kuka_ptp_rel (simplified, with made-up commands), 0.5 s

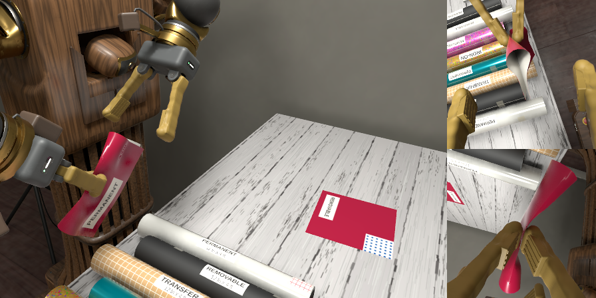R joints 146 36 -2 95 15 -61 56, 457 -298 181, 0 69 -72, -100 -6 -6, 2. L joints 130 -7 50 82 5 -30 119, 448 -200 232, 1 -69 -72, -100 0 -1, 100. Torso joints 345. Camera 825 -516 451, -50 72 -48, 81 58 1

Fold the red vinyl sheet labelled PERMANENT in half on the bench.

R: PTP_REL {A1 -6.11, A2 -9.47, A3 10.73, A4 1.54, A5 -1.61, A6 12.79, A7 -7.65}
R: GRIP(5.2)
L: PTP_REL {A1 11.21, A2 7.09, A3 -8.05, A4 10.55, A5 -3.34, A6 -8.60, A7 0.31}
